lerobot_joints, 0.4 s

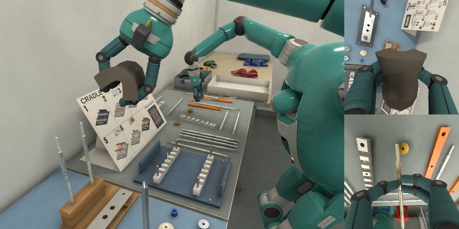R joints 118 80 -123 94 118 -69 126, 447 -376 84, -23 3 -97, -21 -98 2, 3, tips 0 -13 130, 12 6 131, -12 6 131. L joints 143 83 -107 79 -80 76 22, 616 407 411, 51 10 -86, 86 -4 50, 25, tips 0 22 146, 12 -20 147, -12 -20 147. Torso joints 439. Base. Camera 476 787 554, 9 -90 -43, -99 -11 1
{"right_j1.pos": 118.3, "right_j2.pos": 79.6, "right_j3.pos": -122.9, "right_j4.pos": 94.0, "right_j5.pos": 117.7, "right_j6.pos": -69.3, "right_j7.pos": 126.0, "right_grip.pos": 2, "right_thumb_x.pos": 0.0, "right_thumb_y.pos": -13.4, "right_thumb_z.pos": 129.8, "right_index_x.pos": 11.5, "right_index_y.pos": 6.3, "right_index_z.pos": 130.9, "right_middle_x.pos": -11.5, "right_middle_y.pos": 6.5, "right_middle_z.pos": 130.8, "left_j1.pos": 142.6, "left_j2.pos": 83.2, "left_j3.pos": -106.8, "left_j4.pos": 78.9, "left_j5.pos": -80.1, "left_j6.pos": 75.9, "left_j7.pos": 21.7, "left_grip.pos": 20, "left_thumb_x.pos": 0.0, "left_thumb_y.pos": 22.3, "left_thumb_z.pos": 145.7, "left_index_x.pos": 11.5, "left_index_y.pos": -19.9, "left_index_z.pos": 146.8, "left_middle_x.pos": -11.5, "left_middle_y.pos": -19.6, "left_middle_z.pos": 146.8, "t1.pos": 439.1, "forward.pos": 0.0, "left.pos": 0.0, "turn_left.pos": 0.0}

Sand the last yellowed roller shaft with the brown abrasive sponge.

{"right_j1.pos": 118.3, "right_j2.pos": 79.6, "right_j3.pos": -122.9, "right_j4.pos": 93.8, "right_j5.pos": 117.4, "right_j6.pos": -69.0, "right_j7.pos": 127.1, "right_grip.pos": 0, "right_thumb_x.pos": 0.0, "right_thumb_y.pos": 5.2, "right_thumb_z.pos": 115.5, "right_index_x.pos": 11.5, "right_index_y.pos": -7.8, "right_index_z.pos": 121.8, "right_middle_x.pos": -11.5, "right_middle_y.pos": -10.5, "right_middle_z.pos": 116.1, "left_j1.pos": 142.6, "left_j2.pos": 83.2, "left_j3.pos": -106.8, "left_j4.pos": 78.9, "left_j5.pos": -80.1, "left_j6.pos": 75.9, "left_j7.pos": 21.7, "left_grip.pos": 17, "left_thumb_x.pos": 0.0, "left_thumb_y.pos": 20.3, "left_thumb_z.pos": 145.3, "left_index_x.pos": 11.5, "left_index_y.pos": -18.3, "left_index_z.pos": 146.5, "left_middle_x.pos": -11.5, "left_middle_y.pos": -17.8, "left_middle_z.pos": 146.3, "t1.pos": 439.2, "forward.pos": 0.0, "left.pos": -0.1, "turn_left.pos": 0.0}
